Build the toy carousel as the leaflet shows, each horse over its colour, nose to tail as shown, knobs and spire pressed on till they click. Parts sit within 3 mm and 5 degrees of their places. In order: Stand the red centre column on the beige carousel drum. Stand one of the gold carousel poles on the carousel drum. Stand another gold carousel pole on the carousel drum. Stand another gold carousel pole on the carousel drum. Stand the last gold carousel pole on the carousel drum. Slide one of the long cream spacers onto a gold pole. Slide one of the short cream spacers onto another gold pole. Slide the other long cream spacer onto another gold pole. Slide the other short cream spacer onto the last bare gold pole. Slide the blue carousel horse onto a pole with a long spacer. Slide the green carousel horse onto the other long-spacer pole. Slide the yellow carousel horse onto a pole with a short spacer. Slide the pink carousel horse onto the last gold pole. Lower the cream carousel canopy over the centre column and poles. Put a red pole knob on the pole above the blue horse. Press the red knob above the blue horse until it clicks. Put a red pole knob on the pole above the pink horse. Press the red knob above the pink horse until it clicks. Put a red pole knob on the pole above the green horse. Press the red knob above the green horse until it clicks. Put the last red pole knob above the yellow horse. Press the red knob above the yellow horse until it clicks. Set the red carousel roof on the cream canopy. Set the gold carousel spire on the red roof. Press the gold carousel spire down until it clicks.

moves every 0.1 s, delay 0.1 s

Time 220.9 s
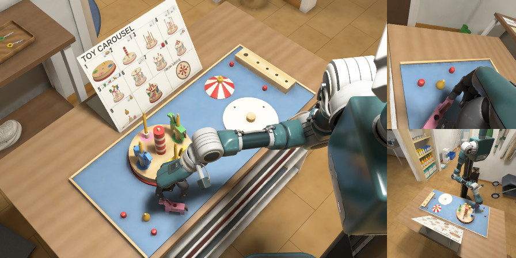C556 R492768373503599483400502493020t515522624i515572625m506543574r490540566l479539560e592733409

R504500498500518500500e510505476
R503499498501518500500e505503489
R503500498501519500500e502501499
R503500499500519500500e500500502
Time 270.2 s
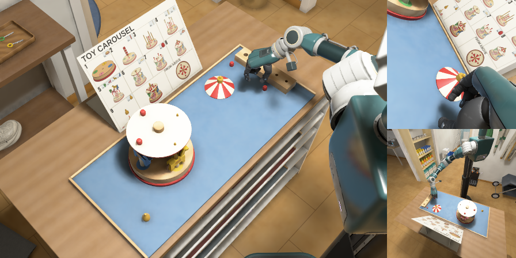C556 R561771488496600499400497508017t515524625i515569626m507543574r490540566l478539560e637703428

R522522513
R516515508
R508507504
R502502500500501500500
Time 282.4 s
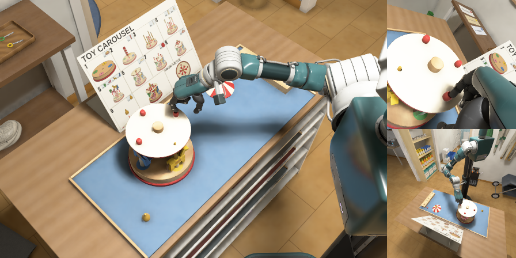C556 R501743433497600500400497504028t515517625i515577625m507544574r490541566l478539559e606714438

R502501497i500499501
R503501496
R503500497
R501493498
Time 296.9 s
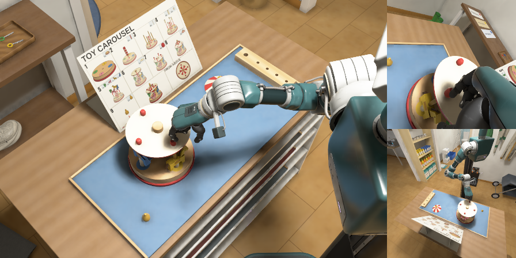C556 R501743407500600499400500504028t515517624i515576626m506543574r490540566l479539560e600722429

R500488498i500499500
hold
hold
hold
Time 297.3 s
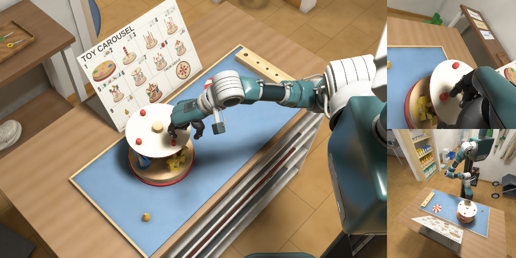C556 R501739407500600499400500504028t515517624i515577626m506543574r490540566l479539560e598722430

R498505500
R497511500
R498512500
R501510499
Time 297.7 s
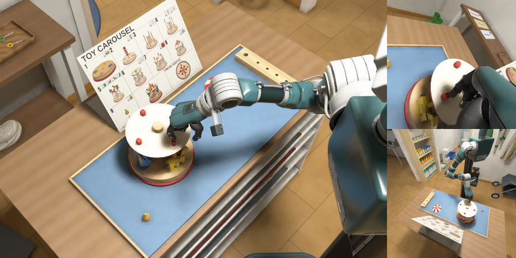C556 R500742407500600499400500504028t515517624i515577626m506543574r490540566l479539560e598722430

R502509499
R503510499
R503513500
R503515500
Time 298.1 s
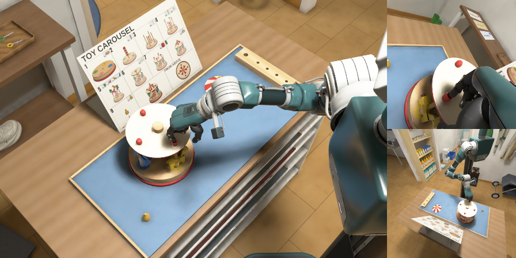C556 R500743407498600500400498504029t515517624i515578625m506543574r490540566l479539560e600723429

R503514500500500497500i500497500
R503510499i501497500
R501503498
R501497498i501497501
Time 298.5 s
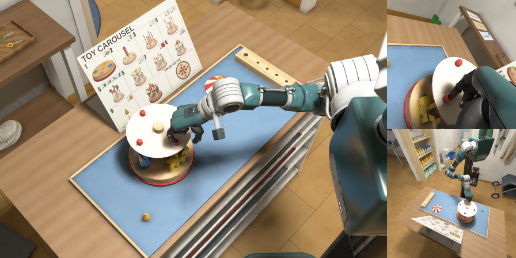C556 R500745407497600500400497504028t515517624i515577625m506543574r490540566l479539560e601723428

R501497498
R502498498
R503499498
R502498498
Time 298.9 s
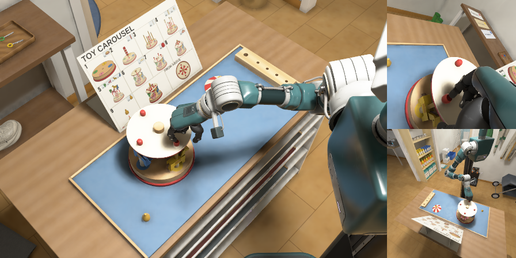C556 R500743407499600500400499504028t515517624i515576626m506543574r490540566l479539560e600723429

R501491499
R500485499
R500488499i500501500
hold
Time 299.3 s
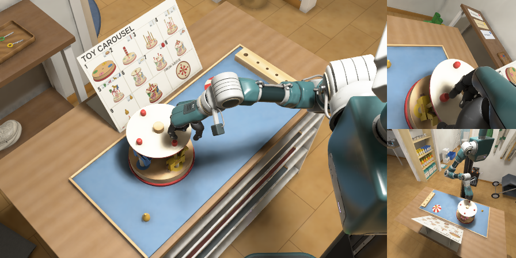C556 R500739407500600500400500504027t515517624i515575626m506543574r490540566l479539560e598722430

R501499499
hold
R502499501t500502501i499497500
R505498511500502500500t500502500i500497499
R509497524500504500500t500505500i500494499m500500498r500500498l500501498
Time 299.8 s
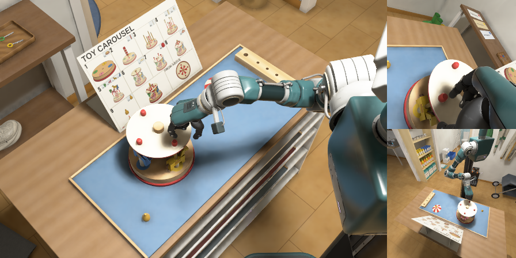C556 R501739409500600500400500505026t515518624i515574625m506543574r490540566l479539560e599721431

R514497536500505500500t500501500i500499500m500501500r501500500l500501500
R517496544500506500500t500504500i500497500m500500499r500500499l500500499
R518497549500506500500t500501500i500501500m500500501r500500501l501500501
R518499550500507500500t500503500i500497500r499500500l501500500
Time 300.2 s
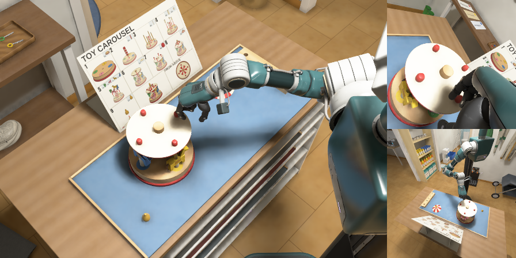C556 R506738425500600499401500513021t515521624i515571625m506543573r490540565l478539559e606718434

R518503550501507500500t500499500i500501500r500500501l500500501
R518507549501507500500t500499500
R517511548501508500500t500499500
R517514548501508500500
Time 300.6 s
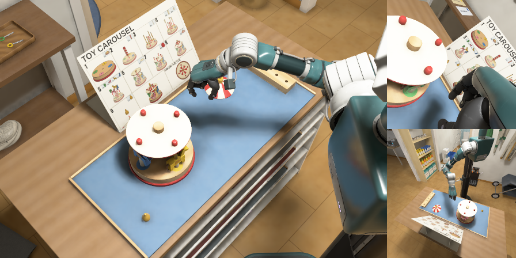C556 R514740447500600499403500523022t515521624i515572625m506543574r490540566l478539560e616713434

R516519547500507500500
R516523545500507500500
R515526543501507500500
R515529541501507500500
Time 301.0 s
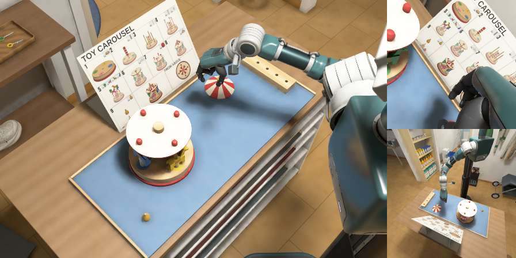C556 R520749467500600499406500533022t515521624i515572625m506543574r490540566l478539560e620712433

R515531540501507500500
R514531540501507500500
R513528537501507500500
R511525532501506500500
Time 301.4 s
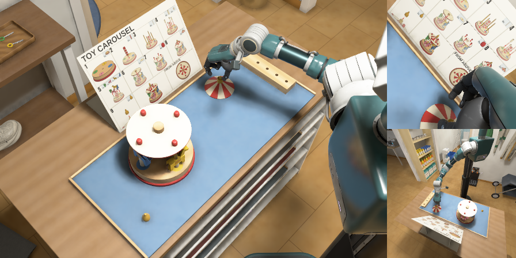C556 R526762485500600499410500543022t515521624i515572625m506543574r490540566l478539560e619713433

R509520525501504499500
R506514517501503499500
R503507508501502500500
R501502502
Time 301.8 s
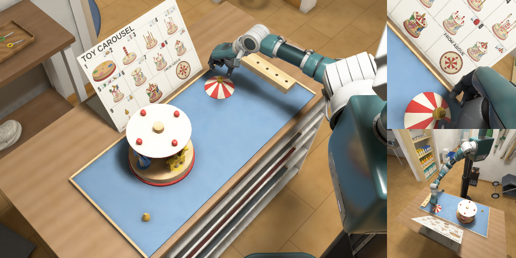C556 R529771495500600499412501548022t515521624i515572625m506543574r490540566l478539560e615713435

hold
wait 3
R499499498
hold
hold
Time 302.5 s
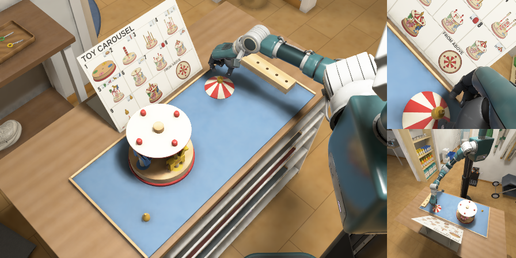C556 R529771495500600499412500548022t515521624i515572625m506543574r490540566l478539560e615713435

hold
R501507500
R502514501
R501517500
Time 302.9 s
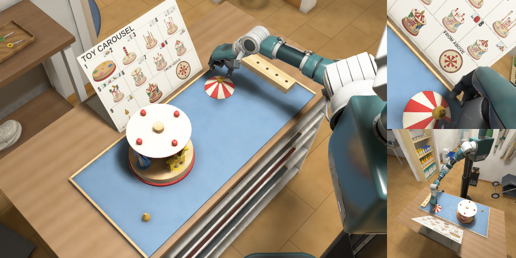C556 R529773496500600499412500548022t515521624i515572625m506543574r490540566l478539560e615714435

R501515499
R501512499500501500500
R500509499
R500505498500500500500
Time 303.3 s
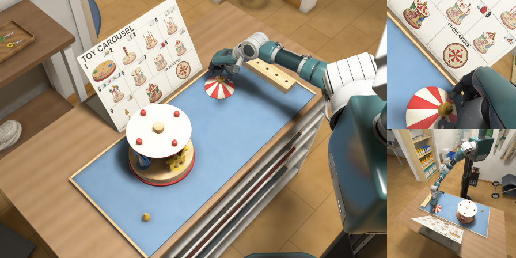C556 R529779496500600499413500549022t515521624i515572625m506543574r490540566l478539560e613715434

hold
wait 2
Rt500505500i500496500
hold
Rt500505500i500496500
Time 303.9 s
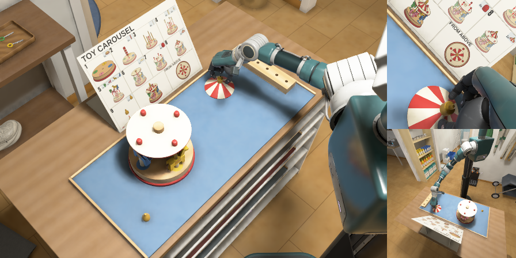C556 R529780496500600499413500549020t515522624i515572625m506543574r490540566l478539560e613716433

Rt500504500i500496500
Rt500504500i500496500
Rt500504500i500496500
Rt500504500i500496500
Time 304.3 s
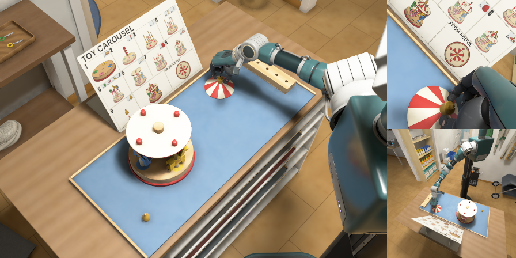C556 R529780496500600499413500549011t515528624i516566625m506543574r490540566l478539560e613716433

Rt500504500i500501500
Rt500500499i500499500
Rt500504499i500494499m500500499r500500499l501500499
R500500499t501508497i501489497m500500497r500500497l501500497
Rt501509498m500500497
Rt500510497i501490497m500500497r500500497l501500497
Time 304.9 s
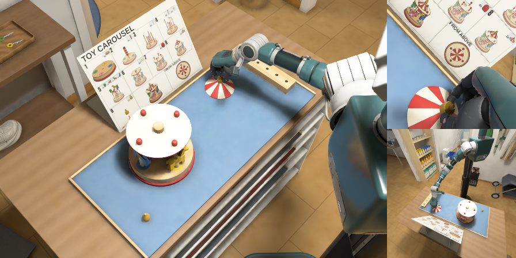C556 R529780496500600499413500549007t515531624i515564625m506544571r490540564l479539557e613716433

Rm500500497r500500497
R500492498m500500497r500500497l500500498
R498479496t501509498m500500497r500500497l500500498
R493468490500498500500
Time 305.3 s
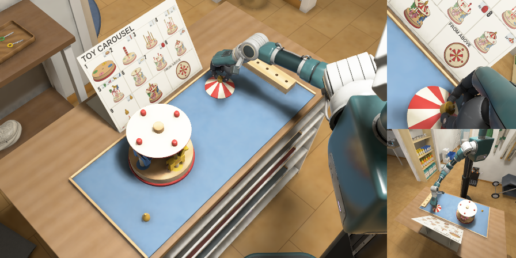C556 R529778496500600499413500549007t515532624i515564625m506544568r490540561l479539555e613715433

R487462479500496500500m500500497r500501497l500501498
R482460472500495500500
R480460469499495500500m500500497l500501498
R480460469499495500500m500501498r499501498
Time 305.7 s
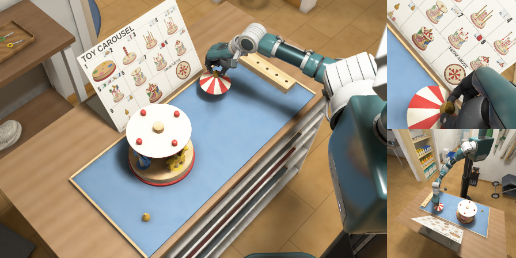C556 R524762487500600499410500544007t515531624i515564625m506544565r490541558l479540553e616713435

R479459469500495500500
R479459469500495500500
R479461467499494500500t501510497m500501499r500502499l500501499
R478464465499494500500
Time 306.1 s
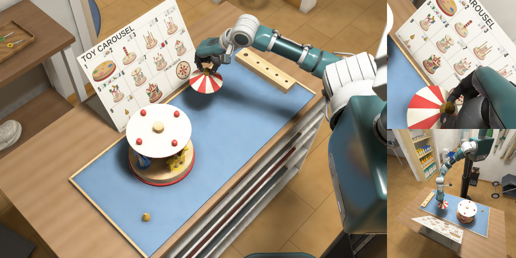C556 R514742472500600499407500536008t515531624i515564625m506545563r490542556l478541551e614710439

R476467463499494500500
R474472461499494500500
R473477458500494500500
R472483456500494501500
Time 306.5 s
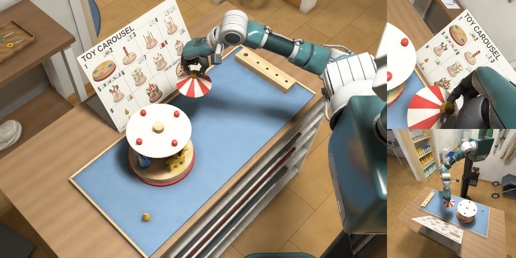C556 R505731458500600499404501528008t515532624i515564625m506546562r490543556l478542551e607708443

R472489455500494501500
R471495455499494500500
R471501455499494500500
R472504457500495500500
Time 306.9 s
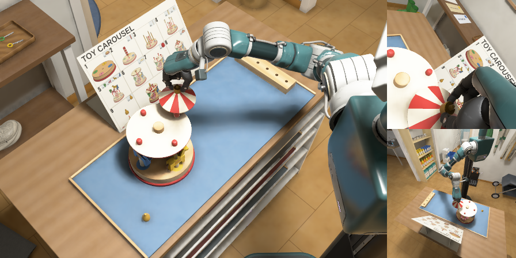C556 R493728439500600499402500520008t515532624i515564625m506546562r490543556l478542551e595707447

R475506459500496501500
R479505466500496501500
R485504474
R491502484499498500500
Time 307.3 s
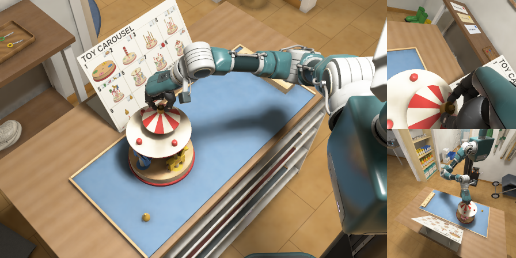C556 R482730423500600500401500514008t515532624i515564625m506546562r490543556l478542551e581709446

R497501492
hold
R502499499500500501500
hold
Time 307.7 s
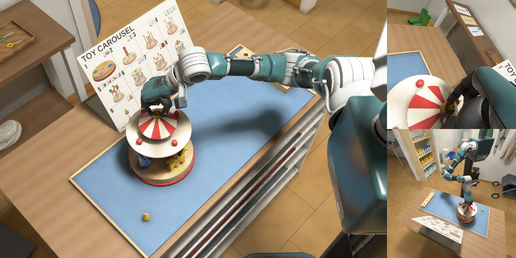C556 R481731420500600499401500512008t515532624i515564625m506546562r490543556l478542551e578711444

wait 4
R502499499
hold
hold
hold
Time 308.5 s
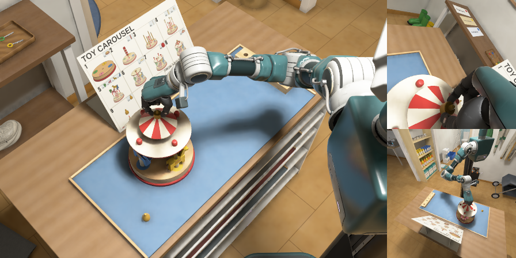C556 R481731420500600499401500512008t515532624i515564625m506546562r490543556l478542551e579711444

R501501498501500499500
R500504498
R500506498501500499500
R501507498
R501508499
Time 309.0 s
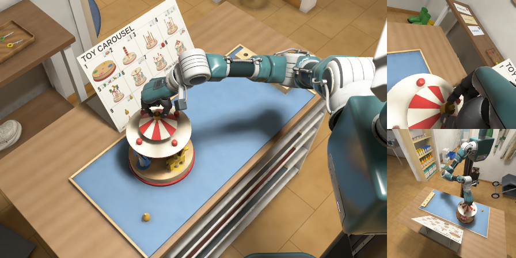C556 R481733420501600500401501512008t515532624i515564625m506546562r490543556l478542551e578711444

R501510499
R501510499
R502508499
hold
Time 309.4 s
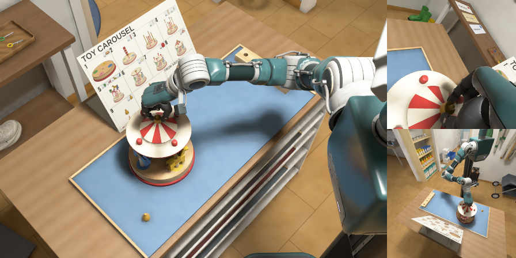C556 R480737420501600500401501512008t515532624i515564625m506546562r490543556l478542551e579712443

R501500499
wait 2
R501500499t500507498i501493498
Rt500502499i500498499
Rt500499500i500501500
Rt500499500i500501500
Rt500498500i500502500
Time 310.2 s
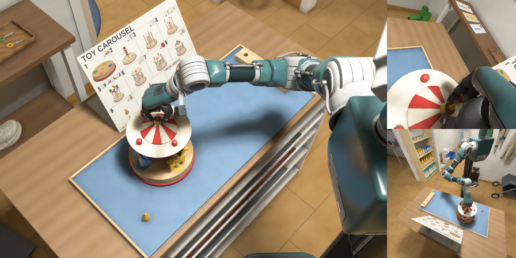C556 R480738420501600500401501512011t515530624i515565625m506546562r490543556l478542551e580712443

Rt500498500i500502500
Rt500494500i500505500m500499502r500499501l500499501
Rt500492500i500506500m500498506r500499502
Ri500505500m500498507r500498506l500499504
Rm500499507r500499504
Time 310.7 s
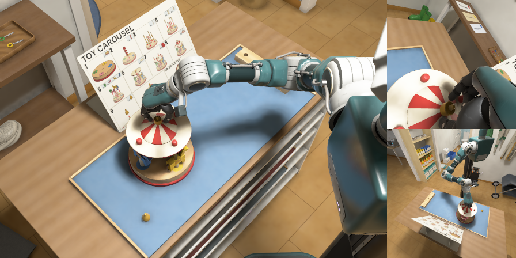C556 R481738420501600500401501512021t515522624i515572625m506543568r490541558l478540552e580712443

R501497498m500500505l501499506
R501487497m500500504r500498503l501500503
R500479493r500498503l500500503
R497489479500501501500r500499503l500500502
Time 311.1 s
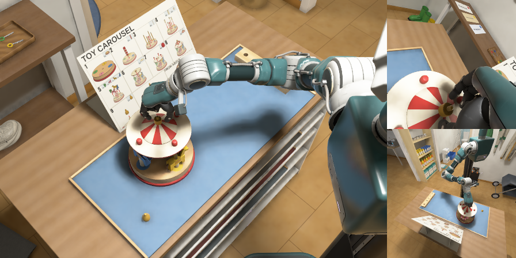C556 R480734419501600500401501512022t515521624i515573625m506543573r490540562l478540557e579712443

R494505464500502501500
R493515455500502501500r500501501
R493518453500502501500r500501501l501499501
R494520453500503501500r500501501
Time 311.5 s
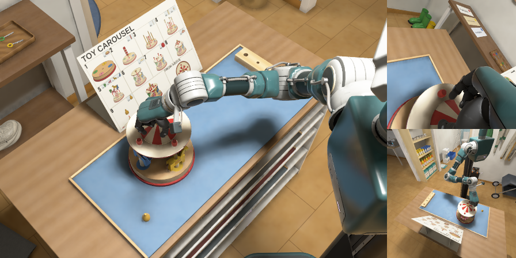C556 R478737404500600500401500515022t515521624i515573625m506543574r490540565l478540559e573717437

R494520453500503501500
R493520453500503501500r500500501
R493520454501503501500
R494523456501503501500
